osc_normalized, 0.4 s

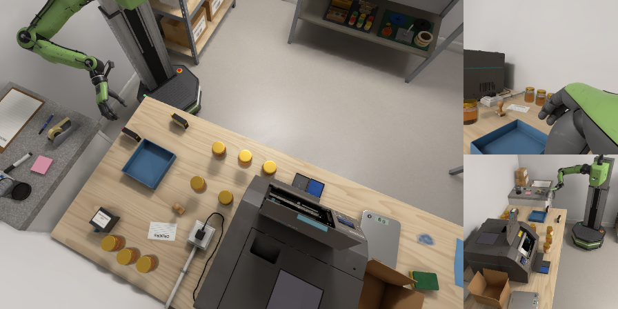R 505 -408 214, 61 12 -78, 60 -71 37, 74, tips 15 2 125, 21 91 126, 4 91 126, -12 92 122. Base. Camera 1298 -403 1172, -28 22 -94, 67 74 -2

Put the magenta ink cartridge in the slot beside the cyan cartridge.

[0.003, 0.007, 0.000, 0.002, -0.005, 0.016, -0.55, 0.000, 0.000, 0.000, 0.000, 0.000, 0.000, 0.000, 0.000, 0.000, 0.000, 0.000, 0.000, 0.000, 0.000, -0.035]
